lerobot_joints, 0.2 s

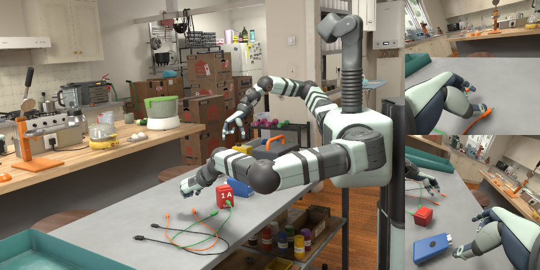R joints 169 72 32 115 57 -19 -40, 456 -301 229, -4 36 -93, 100 8 -1, 46, tips 12 -1 105, 13 80 105, 5 36 63, -9 34 55. L joints 82 24 96 88 43 30 -21, 612 -36 83, 10 -63 -77, -99 -16 0, 21, tips 13 -16 105, 13 -63 106, 5 -37 62, -9 -34 55. Torso joints 694. Base. Camera 381 1297 573, 13 -97 -20, -99 -11 -7
{"right_j1.pos": 169.1, "right_j2.pos": 71.5, "right_j3.pos": 32.2, "right_j4.pos": 114.9, "right_j5.pos": 56.5, "right_j6.pos": -19.1, "right_j7.pos": -40.2, "right_grip.pos": 58, "right_thumb_x.pos": 12.3, "right_thumb_y.pos": -0.9, "right_thumb_z.pos": 104.8, "right_index_x.pos": 12.5, "right_index_y.pos": 79.8, "right_index_z.pos": 105.5, "right_middle_x.pos": 5.3, "right_middle_y.pos": 36.5, "right_middle_z.pos": 62.5, "right_ring_x.pos": -8.5, "right_ring_y.pos": 33.6, "right_ring_z.pos": 55.2, "left_j1.pos": 82.2, "left_j2.pos": 24.1, "left_j3.pos": 96.3, "left_j4.pos": 88.0, "left_j5.pos": 42.6, "left_j6.pos": 30.1, "left_j7.pos": -21.0, "left_grip.pos": 26, "left_thumb_x.pos": 13.0, "left_thumb_y.pos": -16.1, "left_thumb_z.pos": 104.6, "left_index_x.pos": 12.6, "left_index_y.pos": -63.0, "left_index_z.pos": 105.7, "left_middle_x.pos": 5.4, "left_middle_y.pos": -36.6, "left_middle_z.pos": 62.3, "left_ring_x.pos": -8.5, "left_ring_y.pos": -33.9, "left_ring_z.pos": 55.4, "t1.pos": 693.6, "forward.pos": 0.0, "left.pos": 0.0, "turn_left.pos": 0.0}

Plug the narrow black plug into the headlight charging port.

{"right_j1.pos": 169.0, "right_j2.pos": 71.4, "right_j3.pos": 32.2, "right_j4.pos": 114.9, "right_j5.pos": 56.4, "right_j6.pos": -19.1, "right_j7.pos": -40.1, "right_grip.pos": 58, "right_thumb_x.pos": 12.1, "right_thumb_y.pos": -1.2, "right_thumb_z.pos": 104.6, "right_index_x.pos": 12.1, "right_index_y.pos": 79.9, "right_index_z.pos": 105.0, "right_middle_x.pos": 5.3, "right_middle_y.pos": 36.5, "right_middle_z.pos": 62.4, "right_ring_x.pos": -8.5, "right_ring_y.pos": 32.8, "right_ring_z.pos": 55.2, "left_j1.pos": 82.2, "left_j2.pos": 24.2, "left_j3.pos": 96.3, "left_j4.pos": 87.9, "left_j5.pos": 43.0, "left_j6.pos": 31.4, "left_j7.pos": -19.6, "left_grip.pos": 26, "left_thumb_x.pos": 13.4, "left_thumb_y.pos": -16.2, "left_thumb_z.pos": 104.6, "left_index_x.pos": 13.0, "left_index_y.pos": -63.1, "left_index_z.pos": 105.8, "left_middle_x.pos": 5.4, "left_middle_y.pos": -36.7, "left_middle_z.pos": 62.4, "left_ring_x.pos": -8.5, "left_ring_y.pos": -33.9, "left_ring_z.pos": 55.5, "t1.pos": 693.5, "forward.pos": -0.1, "left.pos": -0.1, "turn_left.pos": 0.0}
